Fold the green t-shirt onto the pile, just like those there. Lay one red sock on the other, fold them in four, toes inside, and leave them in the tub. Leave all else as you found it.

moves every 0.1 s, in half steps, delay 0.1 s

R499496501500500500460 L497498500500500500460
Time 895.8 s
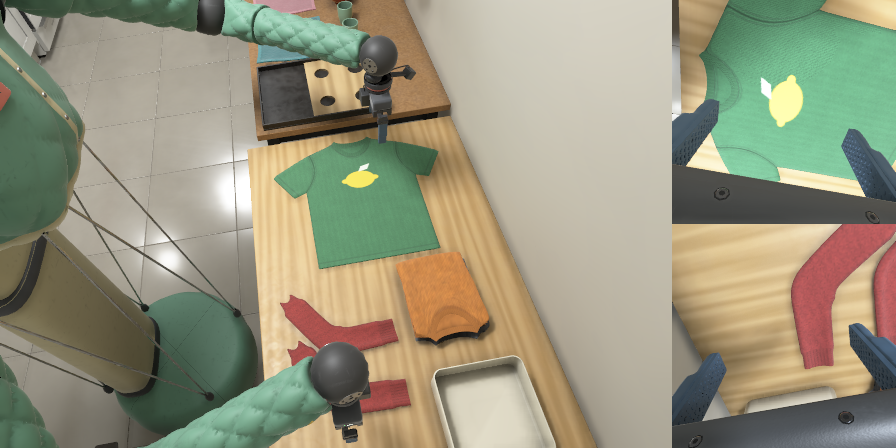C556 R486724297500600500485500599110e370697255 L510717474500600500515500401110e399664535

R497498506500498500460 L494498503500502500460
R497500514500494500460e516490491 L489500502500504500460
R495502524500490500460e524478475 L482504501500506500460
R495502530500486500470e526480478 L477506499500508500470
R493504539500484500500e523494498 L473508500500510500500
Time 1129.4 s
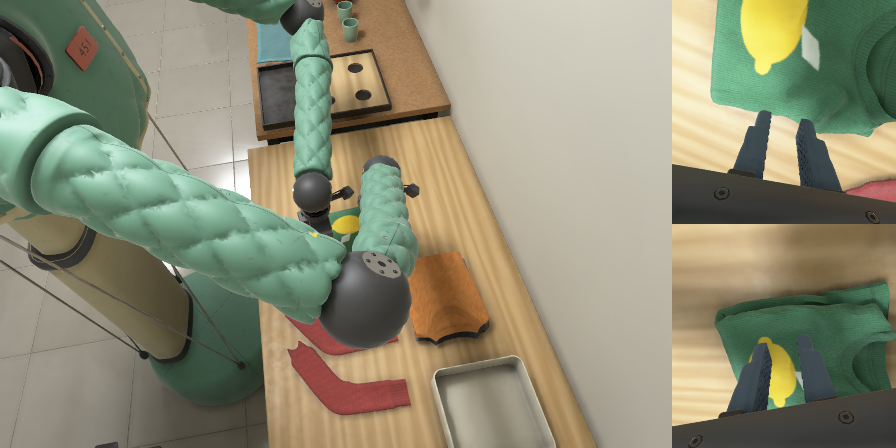C556 R505747418493599513527514405025e493624307 L470747409499599514527514405024e462660522

R494496538499498499500e514504542 L493498537501498499500 B500486494
R494496538 L494498535 B501488495
R493498534500498500500 L495498532500498500500 B501489496
R495498527 L496498525 B500491496
R496498520500498500500 L496498520 B500493497
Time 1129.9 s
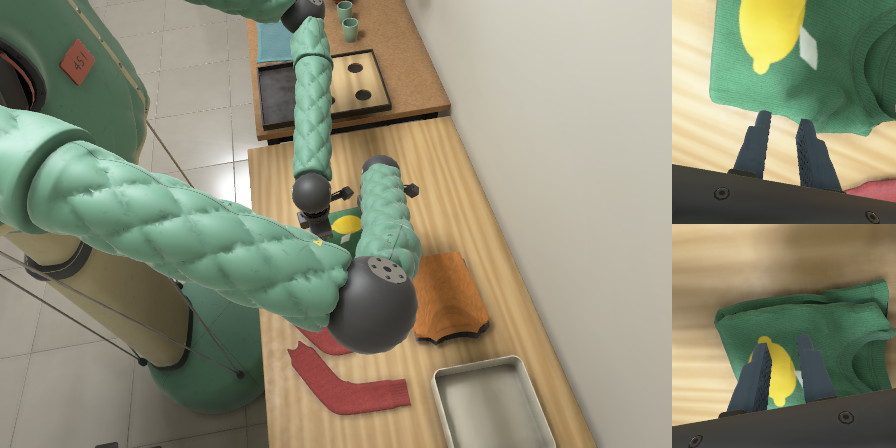C556 R505747418493599512527514405025e495625306 L470747408500599514527514405024e462658521

R495496513 L495498513 B500495498
R495496510 L495498510 B500497499
L497498506500498500500
hold
hold
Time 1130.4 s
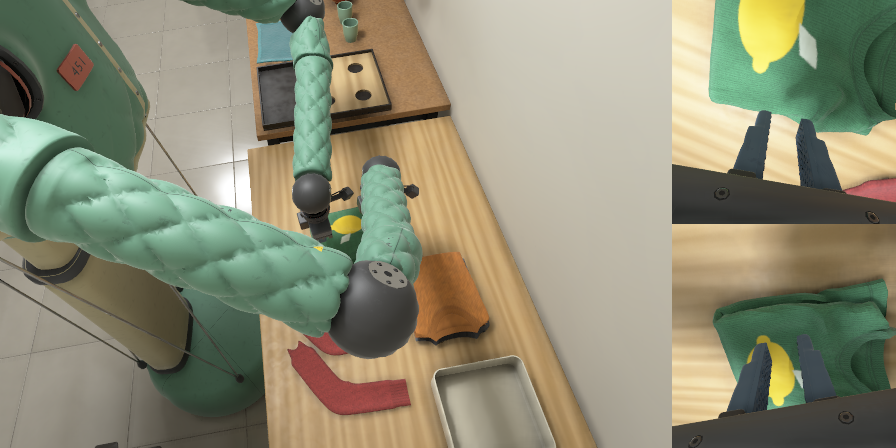C556 R505747418493599513527514405025e495626305 L470747408499599514527514405024e462658521

hold
hold
R500500489500500500522 L502502490500500500522
R501504477 L505506479
R504510466503502500500 L507510466501502501500
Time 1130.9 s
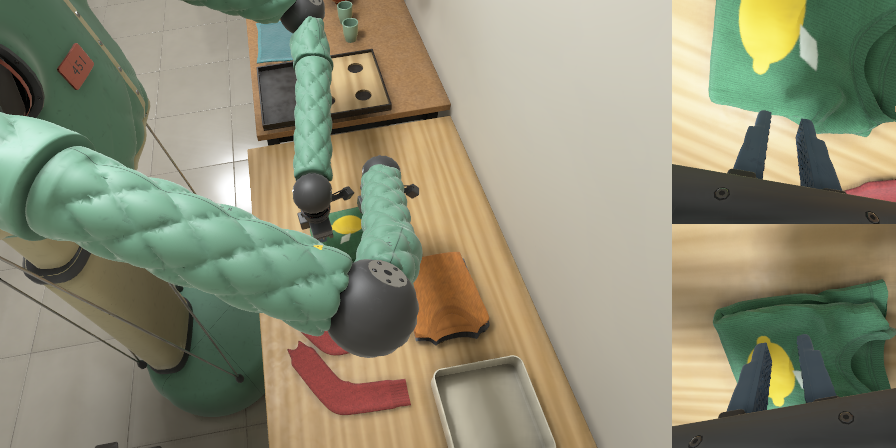C556 R505747417493599512527514405025e494626304 L471747408499599514527514405024e462658520

R507514455 L510514458
R509516448503502497500 L512516454503500500500
R506516451 L515516454503500500500e518510443
R506518451503502500500 L515514454501502501500
R507516455 L514514457501502501500
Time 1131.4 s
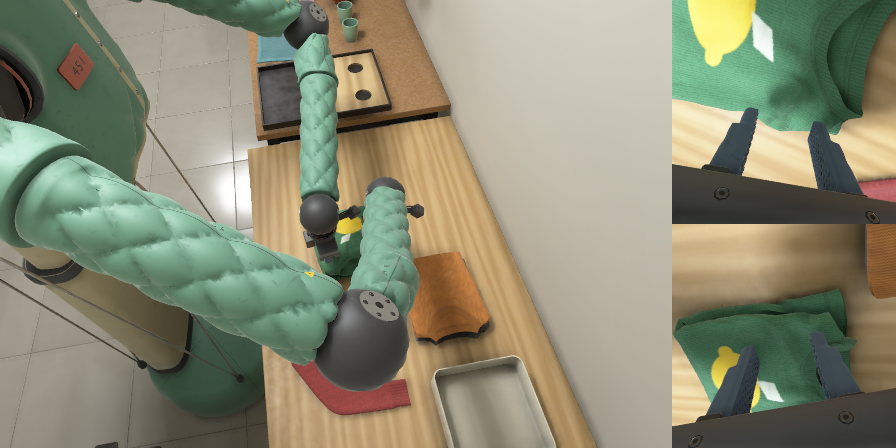C556 R507751406494599515526516405047e491627295 L474752397498599516526516405046e465662508

R506512465 L507512466
R504506475501500499500e496502493 L505506476
R500502489 L502502490500500500500
R499498499
hold
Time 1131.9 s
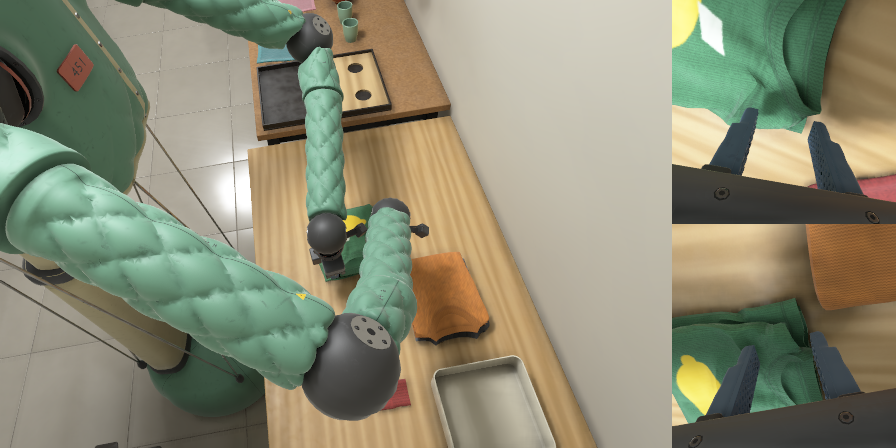C556 R509755397494598517525518405047e488627288 L477755388497598517525518405046e467664499

hold
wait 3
L497498500
hold
hold
hold
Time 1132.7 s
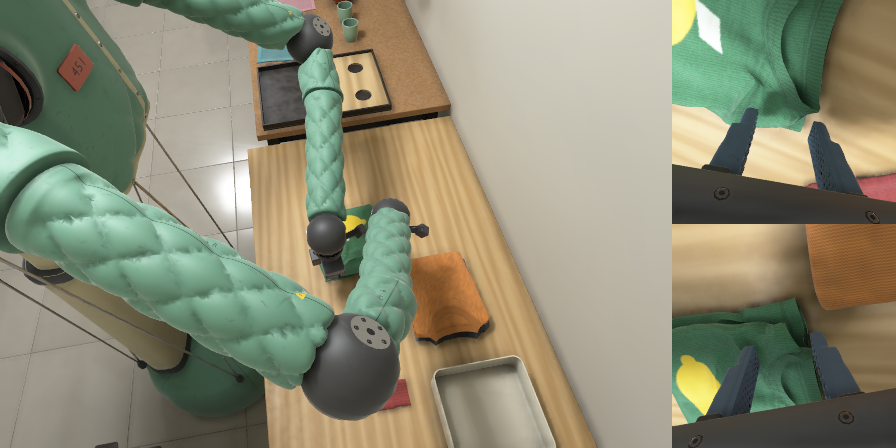C556 R509755397494598517525517405047e488627288 L477755388497598517525517405046e467664499

R499500501 L499500501
R499504501 L499504501
R497510503 L499510501
R497514503 L497514503
R497516503 L497516503
R497514503500500497500 L498516504499500501500
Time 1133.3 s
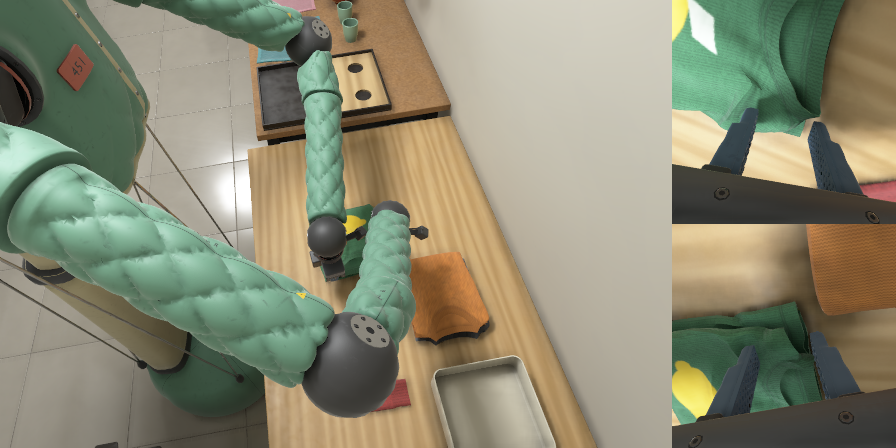C556 R509758397494598516525517405047e488628289 L476758388497598517525517405046e466665498

R497516503 L498516504
R496516501 L498516504e502502490
R497516503 L499514501
R497514503 L499514501500500500500
R497510503 L497512503
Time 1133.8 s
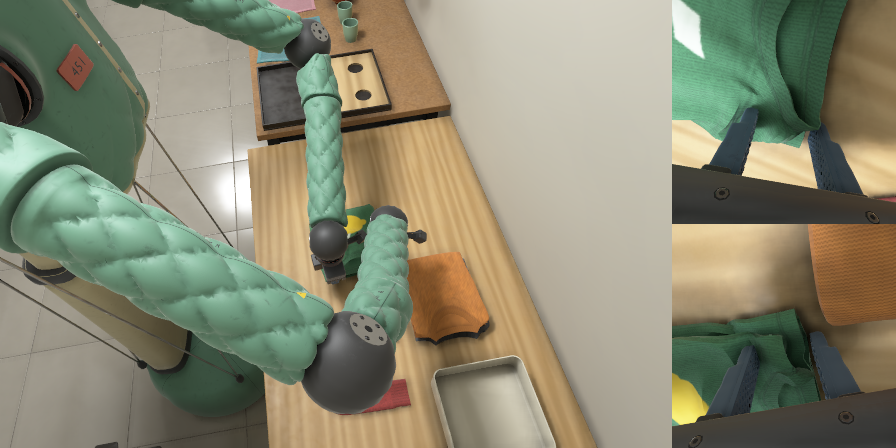C556 R509763398495598517525517405047e487632291 L477763389496599517525517405046e465666498

R499506501 L497506503
R499502501 L497502503
hold
hold
hold
hold
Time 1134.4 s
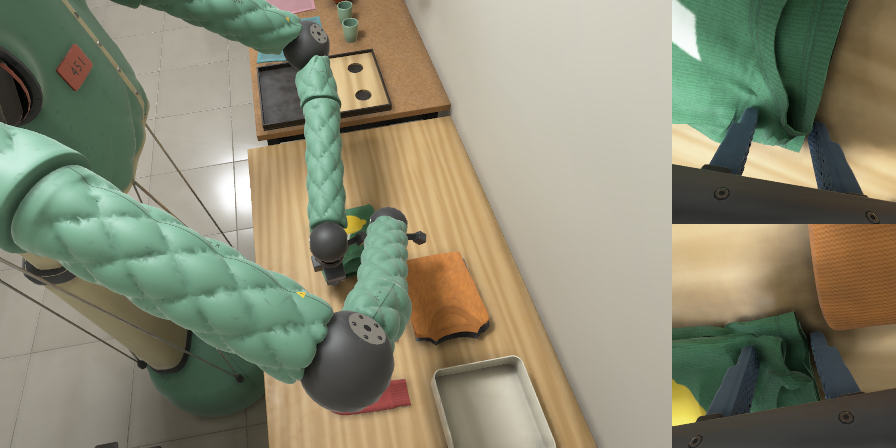C556 R509764398495598517525517405046e487633291 L476764389496599517525517405046e465667497

hold
R497502503501500499497 L497500503501500501497
hold
R497502506503500500500 L497502506504500502497
R495502507504500502497 L497502508
R494502508504500502500 L497502508504500502497
R494502508504500502497 L495502510506500500500
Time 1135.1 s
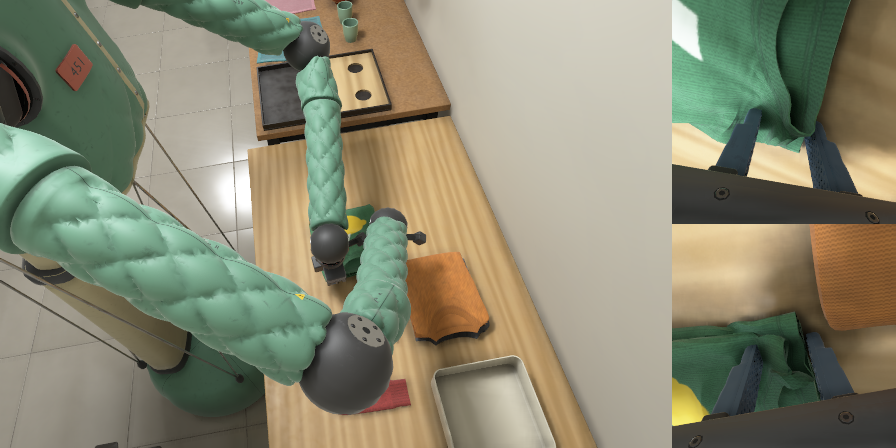C556 R509764398495598518525519405041e486633291 L476764389495598518525519405041e465667497

R495502510507500502500 L495500510506500500497
R495502510507500502497 L497502511506500503500
R494502511 L497500508506500503497
R495502510506500500497 L497502511506500500500
R495502510507500502500 L495500510506500500497
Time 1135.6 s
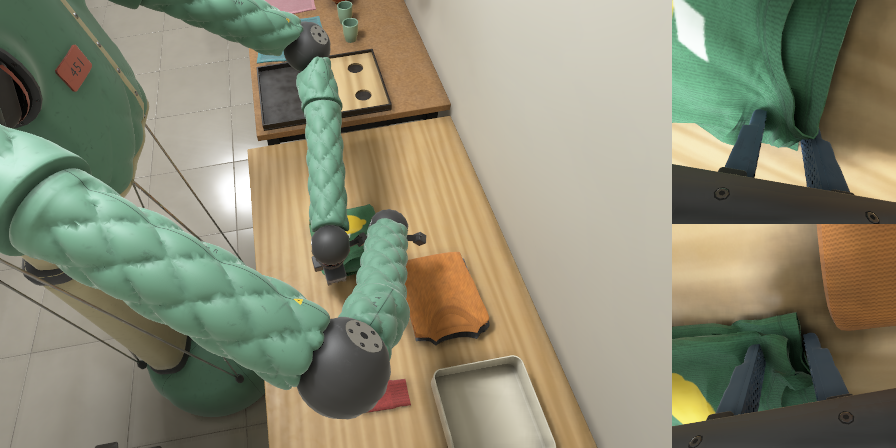C556 R509764399494597522524523406033e486634290 L476764390494597523524523406032e465667496

R495502507507500502497 L497500511
R495502510 L497500508504500502497
R495502510504500502497 L497500508507500502500
R494500511507500502500 L497500506507502502497
R495500507507500502497 L497500508
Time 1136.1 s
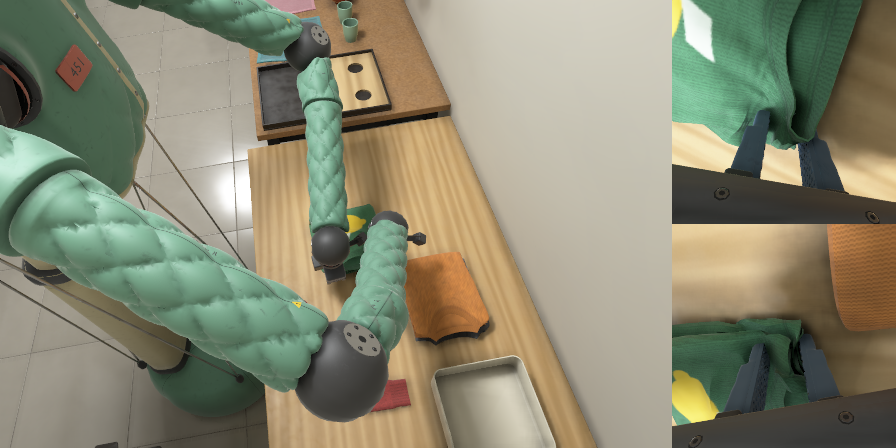C556 R508764400493597525524526407028e485635289 L476764392493596526524527407027e466667495

R497500508507500502500 L497498508504500502497
R497500508506500500497 L497498508
R495500507 L497498503503500500497
R496500504501500501497 L497498503
L497498500500500500497
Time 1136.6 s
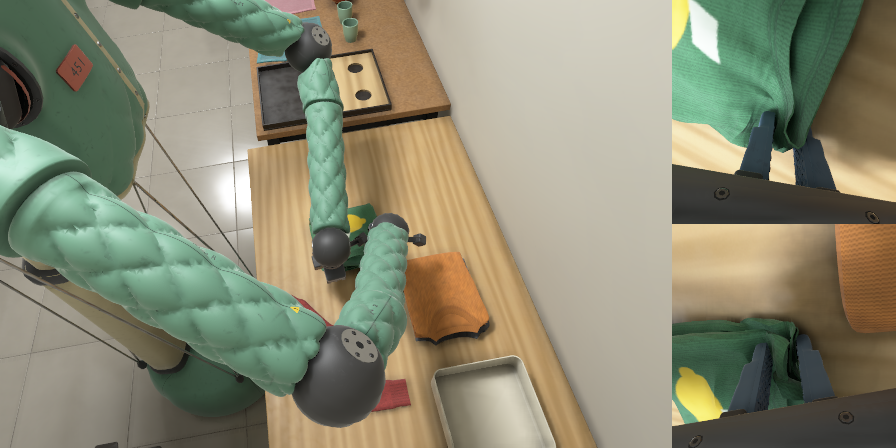C556 R508764402493595529524530408023e484636288 L475764393492595529524530408018e466667494

R497498503500500500497 L499498501500500500500
L499498501500500500497
R496500501500500500497
L497500503500500500497
R497500500499500499497
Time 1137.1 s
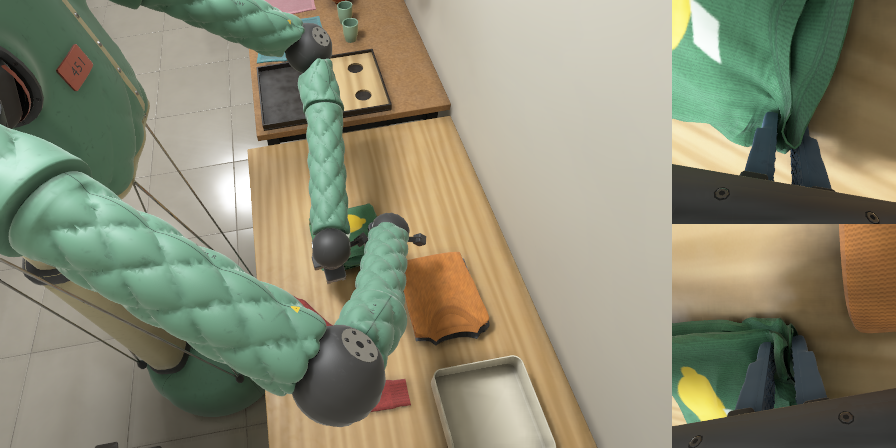C556 R508764402492595530523531408016e484636288 L475764393492595530523531408013e466667494

L497500500500500500497
R497500500500500500497
hold
L497500503
hold
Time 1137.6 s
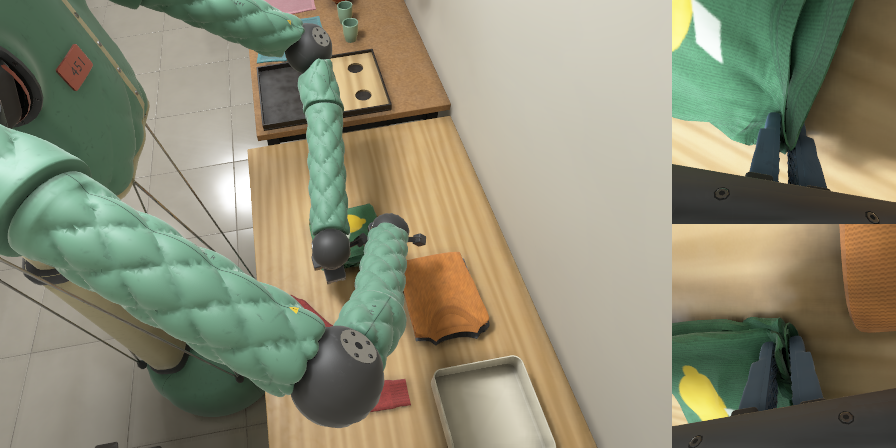C556 R508764402492595531523532408012e484636288 L475764393492595530523531408009e466667493

hold
R497500500497500500496 L499502501500500500497
L499502501500500500504
R499502499499500499497 L496502501497500500504
L497502503497500500500
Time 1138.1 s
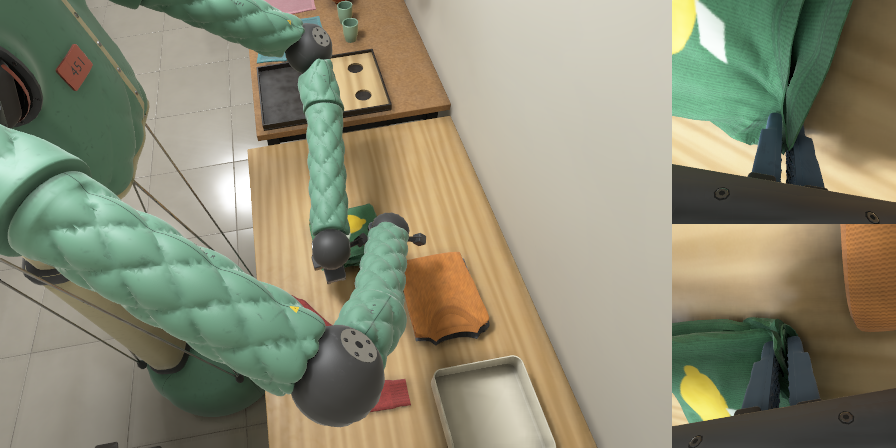C556 R508763402492595530523531408008e484636288 L475763393492595531523532408006e466667493

hold
L497502500
R499498496 L499498499
R499492493 L500492494
R499484493497500500500e507488505 L500484494e507490496
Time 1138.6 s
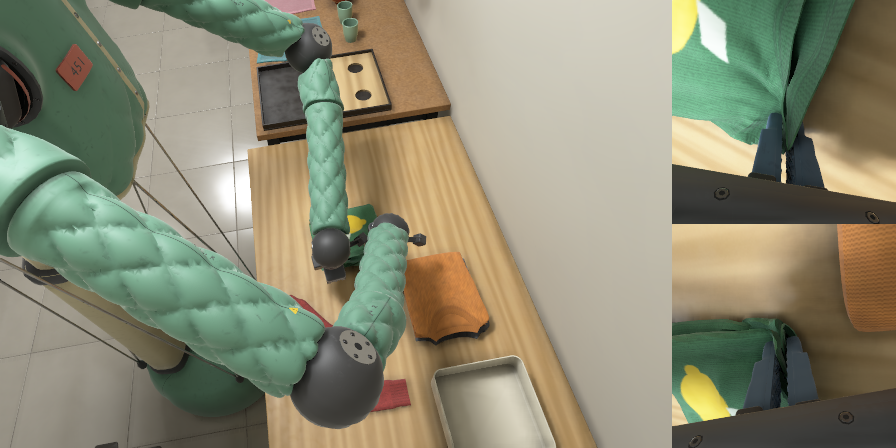C556 R508763402492595531524531408008e484636288 L476763393492595530523531408006e466667494

R497476494494500500500 L499478499496500498500e508488503
R499470499494500500497 L499472501
R497468503494500500500 L497470503496500498500
R496468504494498500500 L496468504494500497500
R495468507494498500500 L495468507
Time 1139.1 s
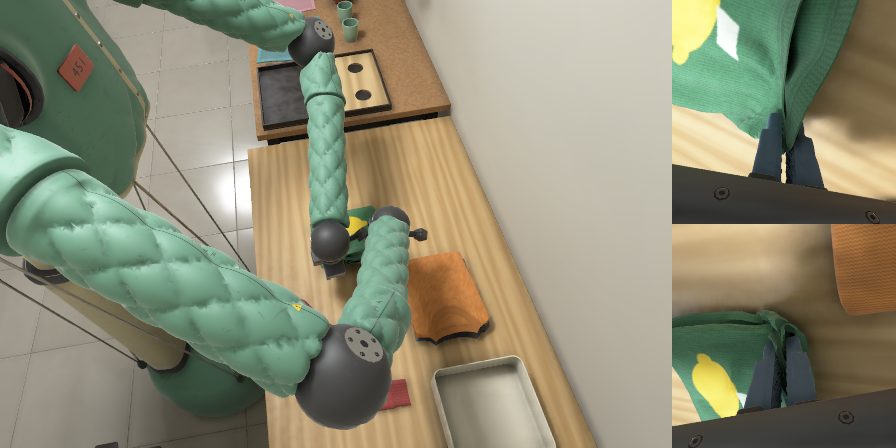C556 R508757401492596527524528407007e485631287 L476757392493596527524528407006e468664496

R495466510 L495468510497500497500
R495468513497500500500 L495470513497500497500
R494476511496500498500 L495474513
R494482511497500500500 L495480510497500500500
R497488506
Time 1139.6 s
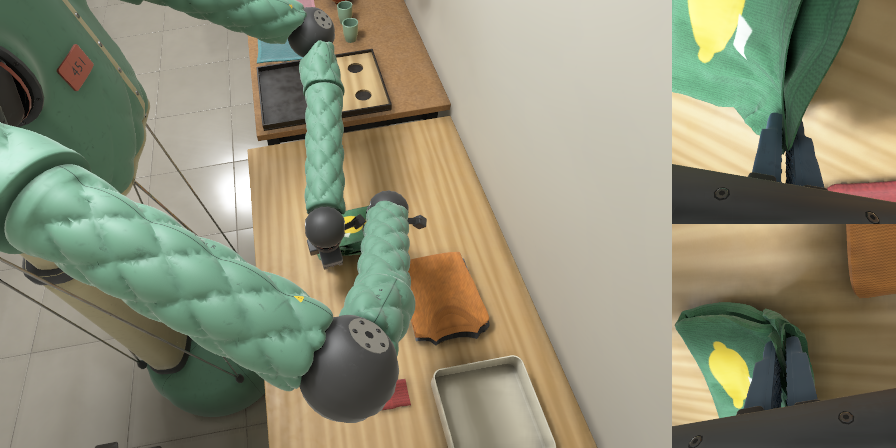C556 R507750403493597523525524406007e487627288 L475750395496597524524525406006e468661501

L497496503
R499498501
hold
hold
hold
R497494506499500499500 L497494506
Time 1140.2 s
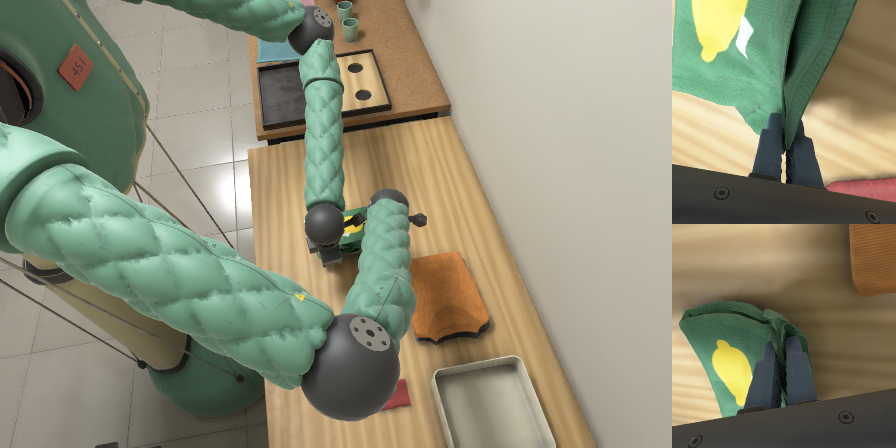C556 R507749403492597523524524406007e488627288 L475749395495597524524524406006e468661503

R495490507 L495490507e504490504
R495486510497500500500 L494488508499500499500
R494484511 L494486511
R494482514497500500500 L494482514497500500500
R494480514 L494478514497500500500
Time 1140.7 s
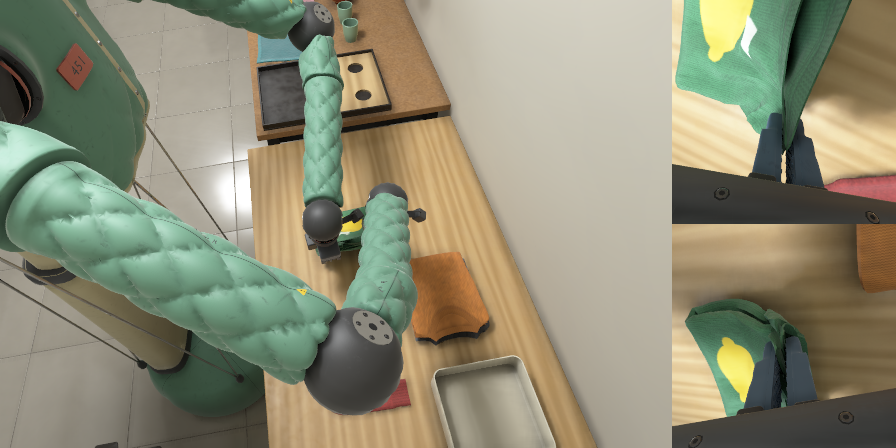C556 R507747405492597522525523406007e489625289 L474747397496597523524523406006e468659505

R492476515496500498500 L495476515496500498500
R492474515 L494474517496500498500
R495470518496500498500e515486522 L492472518496500498500
R494468520496500498500e516484526 L494470520496500498500
R492466521494500500500 L494466520494500500500
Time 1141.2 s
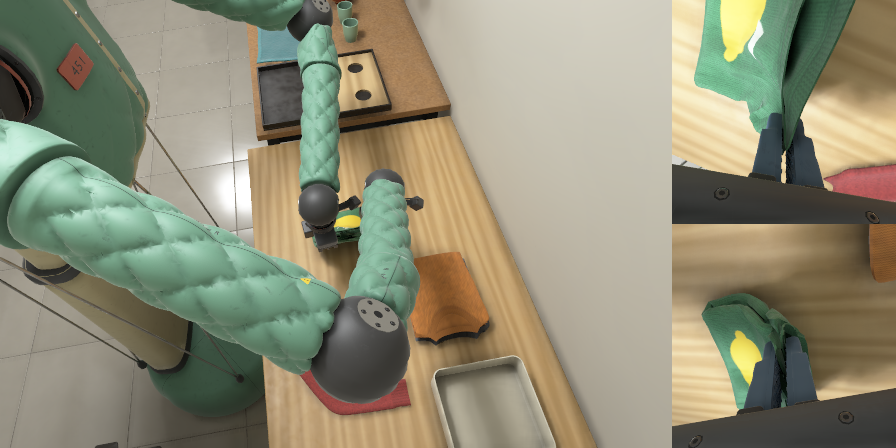C556 R506741409493598519525520405007e491622292 L473741401497598520525520405006e467657512

R495462521494500500500 L495462521494500500500
R495460521493500498500 L492462521496500498500e502478531
R495458521494500497500 L494458520496500498500
R495456518496500498500 L496456520496500498500
R497456517494500500500 L498454518494502500500
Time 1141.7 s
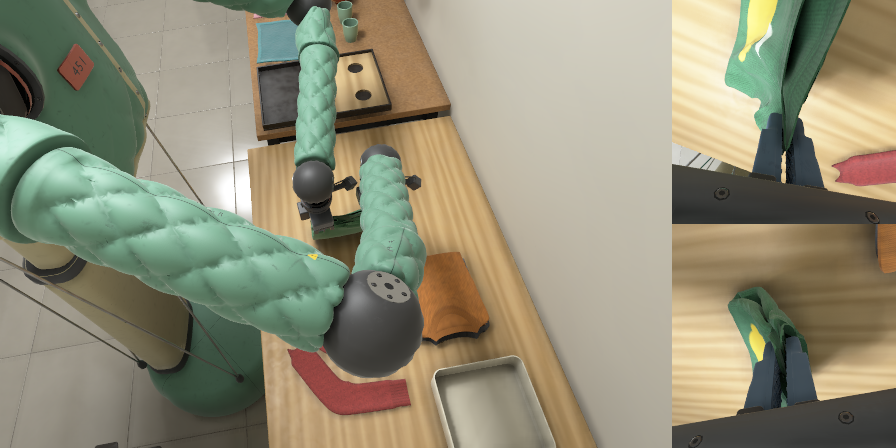C556 R505731415495599514525515404007e495616297 L472731406498599515525515404006e466652520

R498454518494500500500 L498452518496502498500
R502448520494500500500 L501450518496500498500
R504448519494502500500e515470525 L504450519496500498500e500468530
R506450519494502500500 L506450519496500498500
R511456515493500498500 L508456514496500498500
